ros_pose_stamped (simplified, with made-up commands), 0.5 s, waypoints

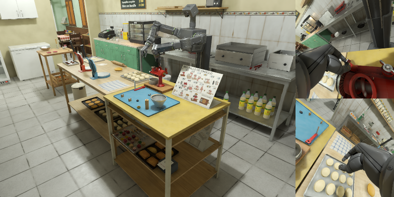R 568 -118 280, 0 1 -100, 99 17 0, 5, tips 13 27 105, 13 52 105, 6 37 62, -8 34 55, -18 33 50. L 475 108 231, -4 4 -100, 52 85 1, 3, tips 13 -28 104, 13 -50 105, 6 -38 53, -8 -36 47, -18 -35 43. Base. Camera 1210 1940 765, -28 -86 -42, -95 32 -3
right_pose: {position: {x: 0.5681, y: -0.1179, z: 0.2799}, orientation: {x: -0.644, y: -0.765, z: -0.004, w: 0.002}}
right_gripper: {position: 0.0050}
right_thumb: {thumb_x: 0.0126, thumb_y: 0.0266, thumb_z: 0.1048}
right_index: {index_x: 0.0133, index_y: 0.0519, index_z: 0.1054}
right_middle: {middle_x: 0.0056, middle_y: 0.0365, middle_z: 0.0624}
right_ring: {ring_x: -0.0083, ring_y: 0.0339, ring_z: 0.0553}
right_little: {little_x: -0.0178, little_y: 0.0326, little_z: 0.0498}
left_pose: {position: {x: 0.4752, y: 0.1077, z: 0.2307}, orientation: {x: -0.270, y: -0.962, z: -0.014, w: 0.025}}
left_gripper: {position: 0.0028}
left_thumb: {thumb_x: 0.0129, thumb_y: -0.0284, thumb_z: 0.1041}
left_index: {index_x: 0.0132, index_y: -0.0496, index_z: 0.1050}
left_middle: {middle_x: 0.0059, middle_y: -0.0381, middle_z: 0.0527}
left_ring: {ring_x: -0.0081, ring_y: -0.0362, ring_z: 0.0469}
left_little: {little_x: -0.0182, little_y: -0.0348, little_z: 0.0429}
base: {forward: 0.0000, left: 0.0000, turn_left: 0.000}

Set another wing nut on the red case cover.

right_pose: {position: {x: 0.5682, y: -0.1179, z: 0.2798}, orientation: {x: -0.644, y: -0.765, z: -0.004, w: 0.001}}
right_gripper: {position: 0.0052}
right_thumb: {thumb_x: 0.0126, thumb_y: 0.0265, thumb_z: 0.1048}
right_index: {index_x: 0.0132, index_y: 0.0521, index_z: 0.1055}
right_middle: {middle_x: 0.0055, middle_y: 0.0365, middle_z: 0.0625}
right_ring: {ring_x: -0.0083, ring_y: 0.0338, ring_z: 0.0560}
right_little: {little_x: -0.0174, little_y: 0.0327, little_z: 0.0493}
left_pose: {position: {x: 0.4755, y: 0.1075, z: 0.2289}, orientation: {x: -0.270, y: -0.963, z: -0.014, w: 0.025}}
left_gripper: {position: 0.0000}
left_thumb: {thumb_x: 0.0137, thumb_y: -0.0299, thumb_z: 0.1036}
left_index: {index_x: 0.0137, index_y: -0.0481, index_z: 0.1045}
left_middle: {middle_x: 0.0058, middle_y: -0.0382, middle_z: 0.0527}
left_ring: {ring_x: -0.0082, ring_y: -0.0364, ring_z: 0.0466}
left_little: {little_x: -0.0178, little_y: -0.0344, little_z: 0.0434}
base: {forward: 0.0001, left: 0.0000, turn_left: 0.001}
